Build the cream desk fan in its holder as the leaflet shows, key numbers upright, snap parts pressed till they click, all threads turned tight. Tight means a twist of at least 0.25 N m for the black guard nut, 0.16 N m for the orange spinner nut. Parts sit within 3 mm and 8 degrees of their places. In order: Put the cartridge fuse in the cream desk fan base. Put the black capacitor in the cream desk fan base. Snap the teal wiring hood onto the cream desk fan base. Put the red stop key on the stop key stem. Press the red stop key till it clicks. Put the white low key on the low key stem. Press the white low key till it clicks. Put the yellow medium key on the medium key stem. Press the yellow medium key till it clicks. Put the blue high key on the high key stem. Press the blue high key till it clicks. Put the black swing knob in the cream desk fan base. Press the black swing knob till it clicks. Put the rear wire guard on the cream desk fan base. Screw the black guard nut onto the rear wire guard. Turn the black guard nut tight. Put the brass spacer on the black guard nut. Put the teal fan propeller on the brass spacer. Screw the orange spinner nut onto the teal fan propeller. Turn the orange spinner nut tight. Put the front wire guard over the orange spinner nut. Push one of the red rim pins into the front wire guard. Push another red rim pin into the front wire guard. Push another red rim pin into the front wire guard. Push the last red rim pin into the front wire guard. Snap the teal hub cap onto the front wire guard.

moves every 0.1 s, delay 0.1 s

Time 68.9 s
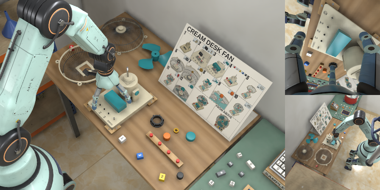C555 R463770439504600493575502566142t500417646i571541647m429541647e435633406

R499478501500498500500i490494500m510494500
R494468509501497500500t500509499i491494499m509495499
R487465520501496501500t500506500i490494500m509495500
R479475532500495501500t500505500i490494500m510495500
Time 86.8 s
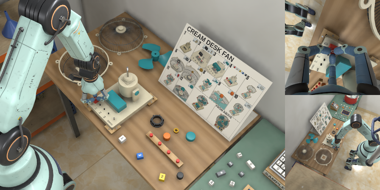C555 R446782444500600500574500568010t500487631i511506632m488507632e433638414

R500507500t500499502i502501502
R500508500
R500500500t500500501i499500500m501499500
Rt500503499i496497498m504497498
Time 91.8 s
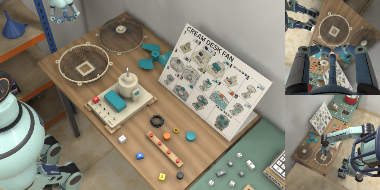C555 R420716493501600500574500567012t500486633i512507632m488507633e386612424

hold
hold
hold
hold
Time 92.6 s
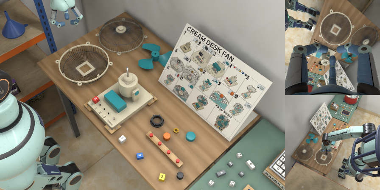C555 R423717488500600500574500567028t500478633i519511632m481511633e386611423

R524525460
R524527460
R524528459
R525528459
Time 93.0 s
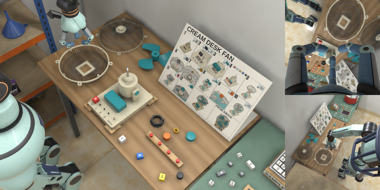C555 R433728471500600500574500567032t500476633i521512633m479512633e387611420

R525528459
R524528459
R524528458
R525528459
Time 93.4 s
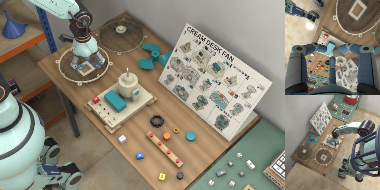C555 R444741453499600501574500567032t500476633i521512633m479512633e394613422

R525528460
R525529458
R525529458
R525529458
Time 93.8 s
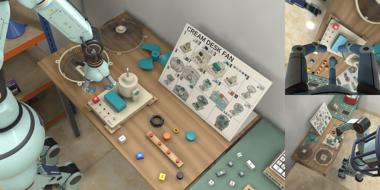C555 R455753435499600501574500567032t500476633i521512633m479512633e406617422

R525528459
R525528459
R525529459499499499500
R524530460
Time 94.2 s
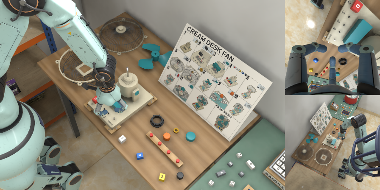C555 R465765417499600501574500568032t500476633i521512633m479512633e423625418

R523529463
R519525469
R512519479
R506512490
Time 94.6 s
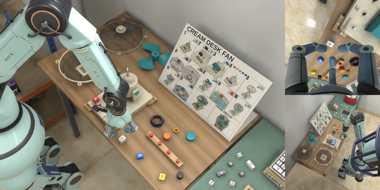C555 R474777402499600501573500568032t500476633i521512633m479512633e437635410

R503507496
R501504499
hold
hold
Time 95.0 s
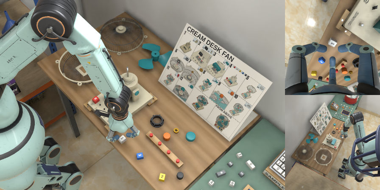C555 R476780400500600501573500568032t500476633i521512633m479512633e440638409

R500500500
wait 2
R499505500
R498510501
R498514501499501500500
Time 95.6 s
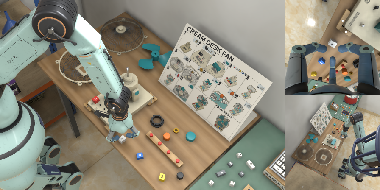C555 R475781400500600500573500568032t500476633i521512633m479512633e440639409

R499515500
R500515500
R500513500
R500509500
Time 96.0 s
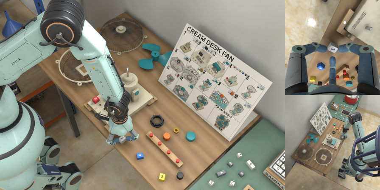C555 R475788401500600500574500567032t500476633i521512633m479512633e444643409

R500505500
R500503501
hold
R500501500
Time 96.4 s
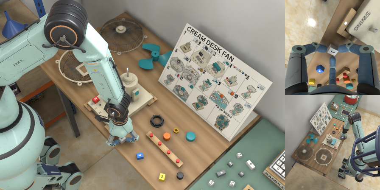C555 R475790401500600500574500567032t500476633i521512633m479512633e446645409

hold
hold
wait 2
Rt500507500i496498500m505497500
hold
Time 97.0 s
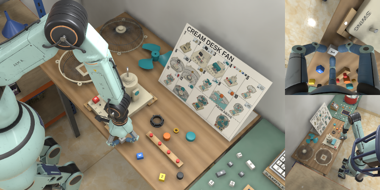C555 R475790401500600500574500567032t500476633i521512633m479512633e446646409

Ri496498500
Rt500503500i496497500m505497500
Rt500503500i498499500m502499500
R500500500t500499499i499500499m501499499
Rt500501498i496498497m504498497
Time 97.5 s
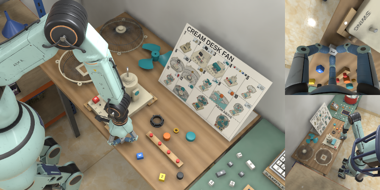C555 R475790401500600500574500567021t500483633i517510633m484509634e446645409

Rt500503497i493496495m507496495
R500495501
R499486502
R494479508i492497496
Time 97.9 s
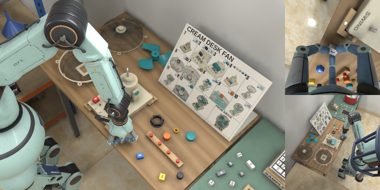C555 R475789401500600500574500567021t500483632i517509633m484508633e446645409

R486477520
R480479530
R477482536
R475486538
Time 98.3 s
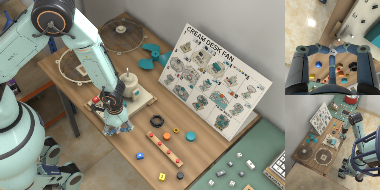C555 R470780409500600499574500567021t500483632i517509633m484508633e437636414

R474489539
R474491540
R475493540
R477499536
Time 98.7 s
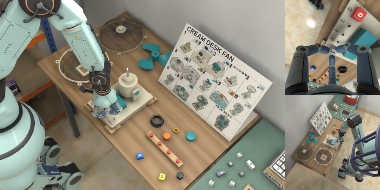C555 R458775426501600499574500567021t500483632i517509633m484508633e428630424

R480507530
R487511520
R495511509
R499508501
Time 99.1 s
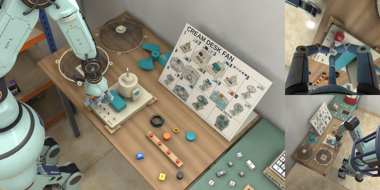C555 R450777438500600499574501567021t500483632i517509633m484508633e425631432

R500505500501500500500
hold
hold
R500500500i492498495m508498495
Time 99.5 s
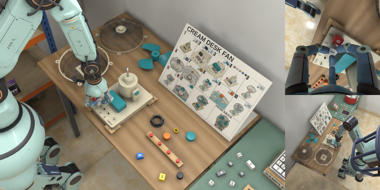C555 R450779439500600500574500567021t500483632i517509633m484508633e427632433

hold
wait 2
R501501500
R501502500
R501503499
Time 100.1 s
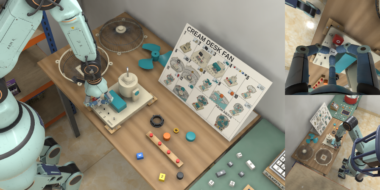C555 R450779439500600500574500567021t500483632i517509633m484508633e427633433

R501503499
R501503500
R500504500
R500504500
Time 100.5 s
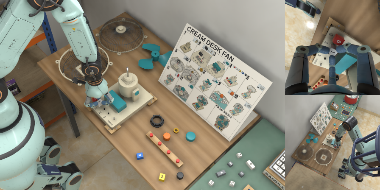C555 R450781439500600500574500567021t500483632i517509633m484508633e429634434

R500504500
hold
hold
hold
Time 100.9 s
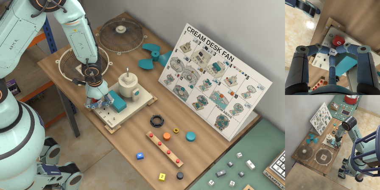C555 R450782439500600500574500567021t500483632i517509632m484508633e430635434

R500500500t500501500i496499498m504499498
R500499500t500500501i499500500m501500500
R500498500t500498500i502501500m498501500
R500498500t500497500
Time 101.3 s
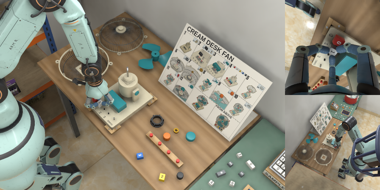C555 R450782439500600500574500567021t500483632i517509633m484508633e429635434

R500496500m497502500
R500494500t500498500i500501500
Rt500498500m499501500
R500499500
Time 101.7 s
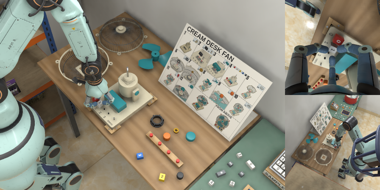C555 R450780439500600500574500567026t500480632i519510632m481510633e428633433

hold
hold
Rt500505500i496498500m505498499
hold
R500501500t500504501i496498500m505498500
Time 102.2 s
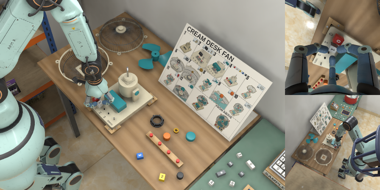C555 R450780439500600500574500567022t500481632i517510633m483509633e428633433

Rt500503501i496498500m504498500
R500501500t500501499i497498498m503498498
R500502500t500508495i489493492m511494492
R500503500t500503498i496497497m504497497
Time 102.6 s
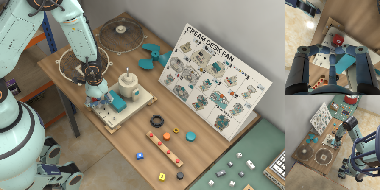C555 R450780439500600500574500567013t500485632i512507631m488507631e428633433

R500504500t500506497i492495495m508495495
R500504500t500497503i504503504m495503504
R501503500
R501503500
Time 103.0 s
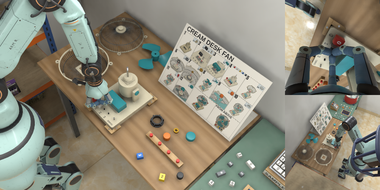C555 R450782439500600500574500567005t500489631i509504630m491505630e429634434

R500503500
R500505500t500498502i502502502m499501502
R500506500t500497502i503502503
R500507500t500497503
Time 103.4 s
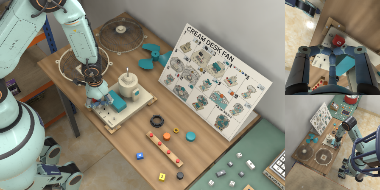C555 R450782438500600500574500567009t500488631i510506631m489507631e430635434

R500500500i504502504m498501503
Rt500496504i504503504
hold
Ri503502503m498501502
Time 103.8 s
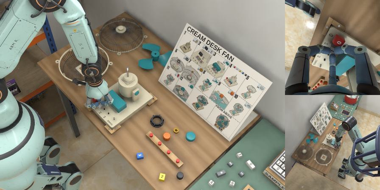C555 R450782438500600500574500567011t500486632i512507632m488507633e430635434

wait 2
R504495495500499500500t500492502i507505502m494503501
R510488487500497500500t500485502i514509502m487507501
R521488475500495500500t500490500i509505500m491505500
R529493464500492500500t500497498i503501498m496502499
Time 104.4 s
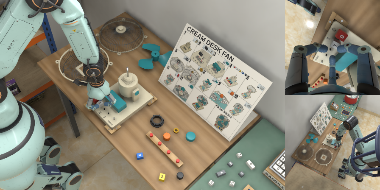C555 R453779435500600500572500570032t500475635i521512634m480511634e429633431

R534498458500491500500t500502498m500500499
R534501457499491500500
R534502457499491500500
R535502456499491500500
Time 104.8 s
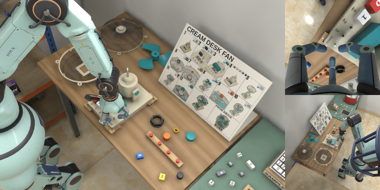C555 R468778417500600501561500579033t500476632i521512633m479512633e434634420

R535502457499491500500
R535502458499491500500
R535503458499491499500
R534503458499491499500
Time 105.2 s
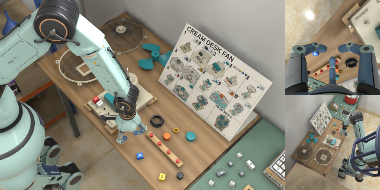C555 R484779398499600500550500587033t500476632i521512633m479512633e441640408

R535502456500491499500
R535502457500491500500
R536503457499491500500
R535504459499491499500
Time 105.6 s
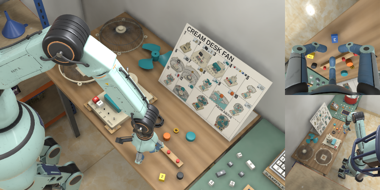C555 R499780379499600501537500593033t500476632i521512633m479512633e448648397

R532505461499492499500
R528506465499493499500
R518506477500495499500
R509506490500497499500
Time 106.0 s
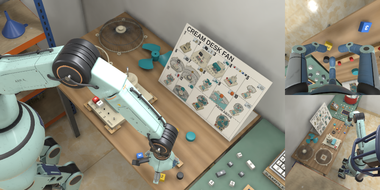C555 R512782363499600500526500597033t500476632i521512633m479512633e453659387

R504505496
R502503498
hold
hold
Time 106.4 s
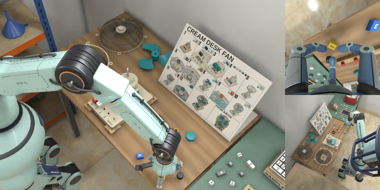C555 R514784361500600500524500597033t500476632i521512633m479512633e454663385

hold
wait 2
R500504499
R499509499
R499512499500499500500
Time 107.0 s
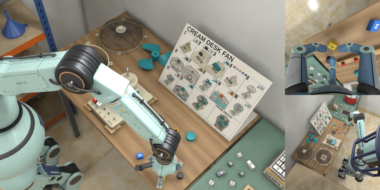C555 R514784361500600500525500597033t500476632i521512633m479512633e455663385

R500511500
R500509500
R500506500
hold
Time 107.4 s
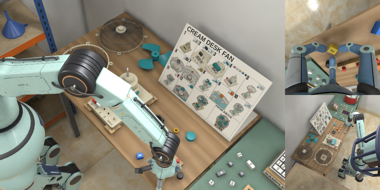C555 R514789361500600500524500597033t500476632i521512633m479512633e456666385

R500501500
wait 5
Rt500504500i496498500m505498500
hold
Rt500504500i496498500m504497500
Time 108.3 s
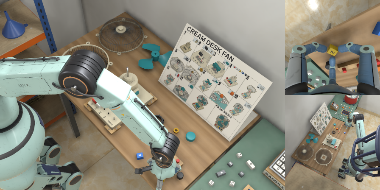C555 R514790361500600500524500597031t500477632i521512633m480512633e456667385

Rt500503500i496498500m504497500
Rt500503500i496497500m504497500
Rt500503500i499500500m501500500
Rt500504500i500501499m500501499
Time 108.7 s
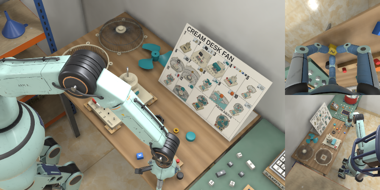C555 R514790361500600500524500597021t500482632i517509633m484508634e456667385

Rt500499500i498499499m503500499
Rt500500499i495497497m506497497
Rt500502498i492495496m508495496
R499496503500501500500m508496495
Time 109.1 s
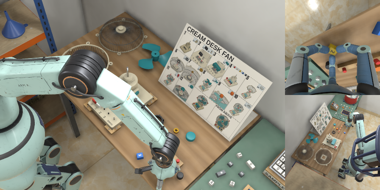C555 R514790361500600500524500597021t500483632i517509633m484508633e456667385

R495488507500502500500
R487484516500504500500i492497495
R477485528500506501500m509497495
R471488537500508501500
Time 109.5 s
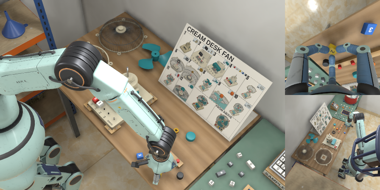C555 R510785366500600500528500596020t500483632i517508633m484508633e454661387

R468490540500510500500
R468493540500510500500
R467494541500509501500
R467494541501509501500
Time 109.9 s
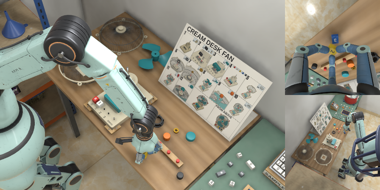C555 R496781383500600499542500591020t500483632i517508633m484508633e448648397

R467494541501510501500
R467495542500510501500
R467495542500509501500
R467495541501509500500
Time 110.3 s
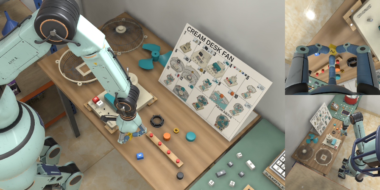C555 R481778401500600499554501584020t500483632i517508633m484508633e442640408

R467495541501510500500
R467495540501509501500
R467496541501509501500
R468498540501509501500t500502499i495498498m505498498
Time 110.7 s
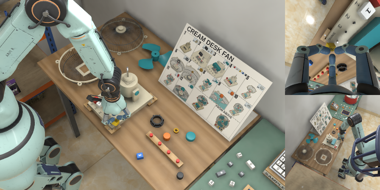C555 R466776419500600499566500575010t500485631i511506629m490505630e434634419

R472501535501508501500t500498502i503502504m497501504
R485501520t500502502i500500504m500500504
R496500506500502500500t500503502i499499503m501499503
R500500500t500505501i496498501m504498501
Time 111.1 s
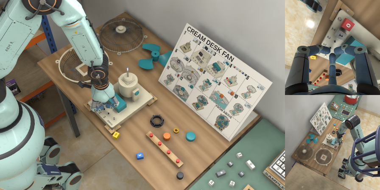C555 R457776431500600500573500569009t500486632i511506632m491505632e429631427

Rt500505500i496498500m504497500
R500500500500500500500t500501500i500501500m499500500
R501495497500502500500t500486501i513507499m486508499
R503488493500504500500t500485501
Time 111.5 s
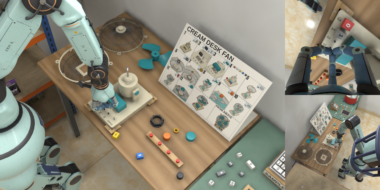C555 R457776431500600499573501568004t500490633i509505633m493504633e429631427

R508491483500512500500t500489499i510506500
R513500470500522500500
R516509462500528500500
R517514460500531500500
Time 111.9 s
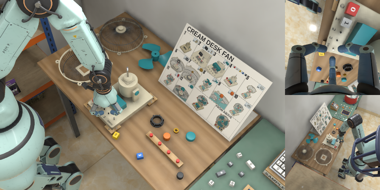C555 R461774421500600500587500549031t500476632i521512632m480511632e429630422

R516515464500529500500
R513515469500525499500
R508513478500518499500
R504510490499510500500
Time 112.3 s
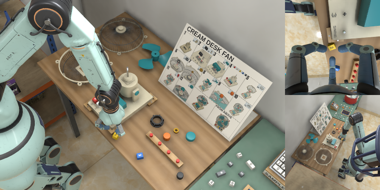C555 R467781407500600501600500510032t500476632i521512632m480511632e437636413

R502506497499505500500
R500503500500502499500
R500502499500501499500
R500501499
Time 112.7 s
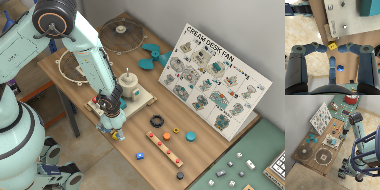C555 R468783405500600500600500502032t500476632i521512632m480511632e440638412

hold
hold
hold
R500505500500500501500
R500510500
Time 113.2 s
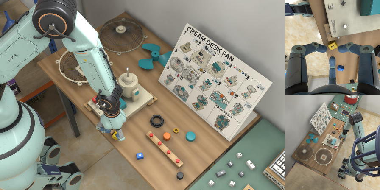C555 R468783405500600500600500502032t500476632i521512632m480512632e440638412

R500513500500499500500
R500513500500499500500
R501510500
R501506500
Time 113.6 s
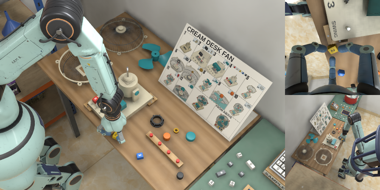C555 R468789405499600500600501503032t500476632i521512632m480511632e443642412

R500503500
hold
hold
hold
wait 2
